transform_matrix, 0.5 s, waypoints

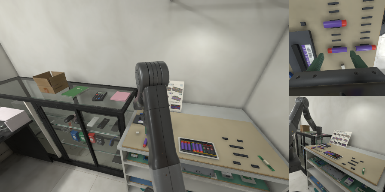R 499 246 914, 0 0 -100, -98 -17 0, 77. Base. Camera -85 36 1552, 80 33 -50, 38 -93 0
matrix: 0.174 -0.985 0.000 0.499 -0.985 -0.174 0.001 0.246 -0.001 0.000 -1.000 0.914; gripper: 0.077
base: 0.000 0.000 0.000

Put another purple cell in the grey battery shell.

matrix: 0.174 -0.985 0.000 0.497 -0.985 -0.174 0.002 0.244 -0.002 0.000 -1.000 0.888
